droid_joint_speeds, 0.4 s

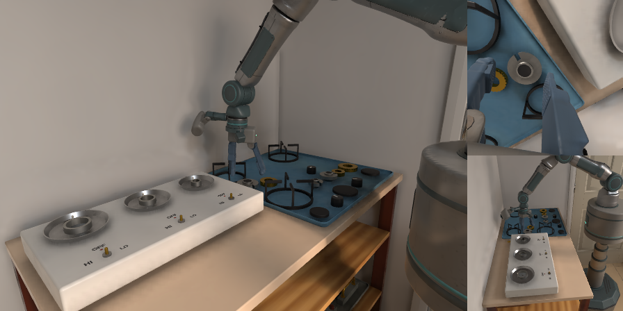R joints -17 57 84 3 35 57, 647 195 64, 5 5 -100, 67 74 7, 79. Torso joints 317. Base. Camera -122 686 387, 81 -51 -28, -54 -84 -3

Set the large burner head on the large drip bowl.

[0.01, 0.11, -0.02, 0.01, -0.09, -0.02, 0.12, 0.000, 0.000, 0.000, 0.000]
